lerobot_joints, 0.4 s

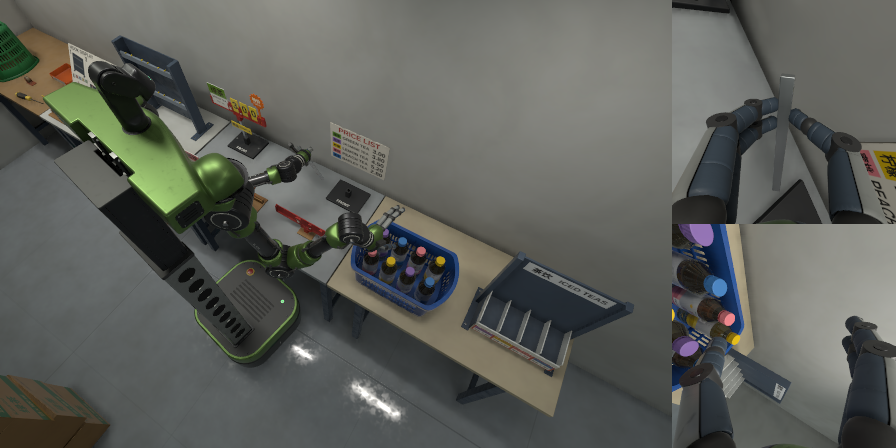R joints 50 8 134 6 -110 -48, 465 -539 378, 90 -20 -39, 44 29 85, 126, tips 0 -75 146, 12 74 147, -12 74 147. L joints -30 7 87 -68 -44 -150, 634 98 156, 56 54 -63, 83 -35 43, 9, tips 0 13 145, 12 -13 146, -12 -13 146. Torso joints 635. Base. Camera -133 -806 1442, 38 35 -86, 66 -75 -1
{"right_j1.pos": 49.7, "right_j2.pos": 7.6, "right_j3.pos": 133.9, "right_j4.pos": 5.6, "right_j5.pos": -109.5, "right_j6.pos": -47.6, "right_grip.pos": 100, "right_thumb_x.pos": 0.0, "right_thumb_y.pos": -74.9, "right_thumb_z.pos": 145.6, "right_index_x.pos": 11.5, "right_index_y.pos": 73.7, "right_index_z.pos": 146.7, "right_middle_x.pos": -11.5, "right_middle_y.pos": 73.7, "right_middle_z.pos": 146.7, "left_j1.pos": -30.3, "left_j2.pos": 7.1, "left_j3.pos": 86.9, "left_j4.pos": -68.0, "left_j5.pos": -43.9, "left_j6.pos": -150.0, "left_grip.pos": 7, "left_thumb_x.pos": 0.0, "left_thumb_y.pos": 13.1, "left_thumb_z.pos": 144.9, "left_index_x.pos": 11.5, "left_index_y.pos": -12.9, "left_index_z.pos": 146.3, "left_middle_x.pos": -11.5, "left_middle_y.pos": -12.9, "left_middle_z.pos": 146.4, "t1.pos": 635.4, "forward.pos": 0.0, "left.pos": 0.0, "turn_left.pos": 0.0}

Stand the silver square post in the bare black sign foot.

{"right_j1.pos": 49.7, "right_j2.pos": 7.5, "right_j3.pos": 134.0, "right_j4.pos": 5.7, "right_j5.pos": -109.5, "right_j6.pos": -47.6, "right_grip.pos": 100, "right_thumb_x.pos": 0.0, "right_thumb_y.pos": -74.8, "right_thumb_z.pos": 145.6, "right_index_x.pos": 11.5, "right_index_y.pos": 73.6, "right_index_z.pos": 146.8, "right_middle_x.pos": -11.5, "right_middle_y.pos": 73.6, "right_middle_z.pos": 146.8, "left_j1.pos": -39.9, "left_j2.pos": 11.1, "left_j3.pos": 81.3, "left_j4.pos": -82.8, "left_j5.pos": -38.4, "left_j6.pos": -155.7, "left_grip.pos": 0, "left_thumb_x.pos": 0.0, "left_thumb_y.pos": 1.7, "left_thumb_z.pos": 140.0, "left_index_x.pos": 11.5, "left_index_y.pos": -2.8, "left_index_z.pos": 143.2, "left_middle_x.pos": -11.5, "left_middle_y.pos": -3.4, "left_middle_z.pos": 143.1, "t1.pos": 635.4, "forward.pos": -0.1, "left.pos": -0.3, "turn_left.pos": 0.0}
